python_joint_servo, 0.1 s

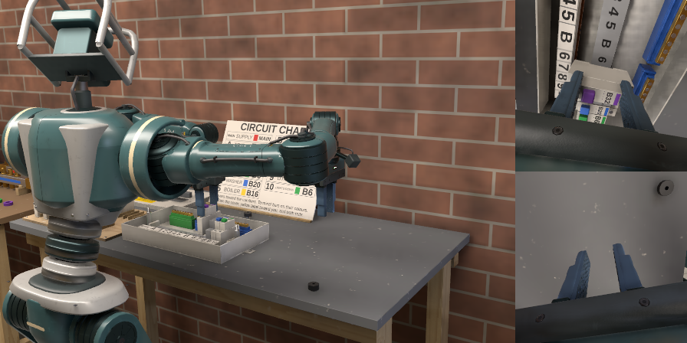R joints 117 83 -112 109 -86 94 -65, 382 -427 144, 0 0 -100, -100 0 0, 30. L joints 92 5 -93 98 -88 87 2, 362 -66 97, -1 0 -100, 100 -1 -1, 44. Torso joints 407. Base. Camera -846 -1101 569, 79 57 -23, 57 -82 -3
right.servo_j([2.039, 1.453, -1.949, 1.899, -1.495, 1.638, -1.131])
right.gripper.move(0.030)
left.servo_j([1.604, 0.080, -1.630, 1.709, -1.537, 1.512, 0.044])
left.gripper.move(0.044)
torso.move(0.407)
base.move(0.000, 0.000, 0.000)

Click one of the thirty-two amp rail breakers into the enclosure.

left.servo_j([1.586, 0.065, -1.648, 1.694, -1.562, 1.493, 0.045])
left.gripper.move(0.036)
